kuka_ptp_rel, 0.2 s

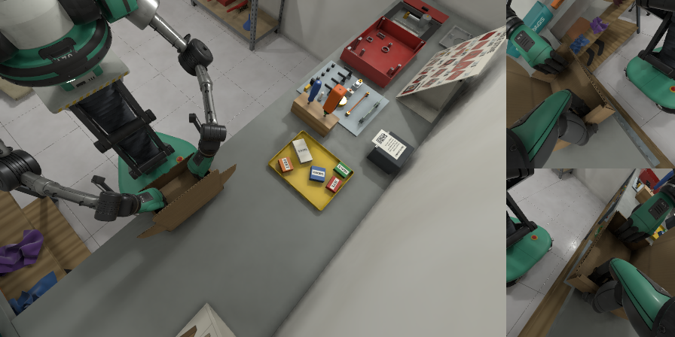R joints 35 20 -35 85 54 -90 -59, 468 -97 848, 1 -24 -97, -2 97 -24, 4, tips 16 37 123, 22 56 125, 4 56 123, -12 55 120, -27 55 109. L joints 39 27 -40 84 63 -87 -61, 472 130 850, 1 23 -97, 6 97 23, 4, tips 15 -37 123, 17 -56 124, 4 -56 123, -13 -56 120, -27 -56 108. Torso joints 323. Base. Camera 813 1 1673, -24 30 -92, 68 73 6

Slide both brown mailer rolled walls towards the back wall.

R: PTP_REL {A1 2.52, A2 -1.93, A3 -0.55, A4 -3.82, A5 -0.18, A6 0.29, A7 -0.96}
R: GRIP(0.0)
R: SET_thumb({thumb_x -0.4, thumb_y -1.5, thumb_z 1.0})
R: SET_index({index_x 0.5, index_y 3.1, index_z 1.6})
R: SET_middle({middle_x 0.3, middle_y 1.2, middle_z 0.6})
L: PTP_REL {A1 1.37, A2 -0.33, A3 0.43, A4 -2.41, A5 0.39, A6 -0.18, A7 -1.04}
L: GRIP(0.3)
L: SET_thumb({thumb_x 0.1, thumb_y 2.9, thumb_z 2.1})
L: SET_index({index_x 0.2, index_y -1.1, index_z 0.6})
